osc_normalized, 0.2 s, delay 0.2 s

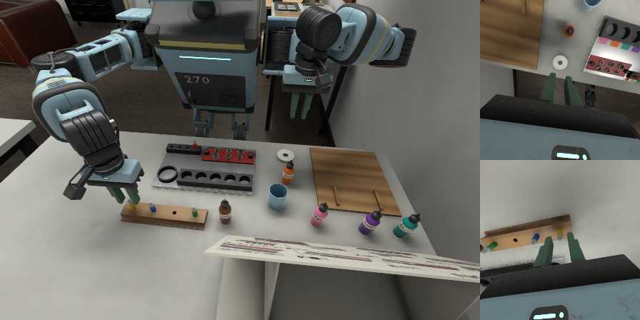R 620 -118 65, 0 1 -100, 1 -100 -1, 28. L 382 297 191, 0 0 -100, -1 -100 0, 18. Base. Camera 925 183 543, -70 -5 -71, -10 100 2

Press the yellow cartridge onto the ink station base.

[0.002, 0.000, -0.042, 0.000, 0.000, 0.000, 0.48, 0.000, 0.000, 0.000, 0.000, 0.000, 0.000, 0.67, 0.000, 0.000, 0.000]
